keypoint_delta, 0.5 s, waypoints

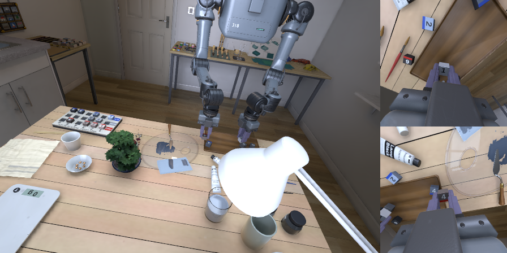R 146 545 679, 0 100 -1, -99 0 14, 24. L 338 545 685, 0 100 0, -35 0 94, 24. Base. Camera 616, 8 59 80, 99 -13 0

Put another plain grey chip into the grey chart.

R502500486476499503524499496 L504499509506501477495501524 B500500500
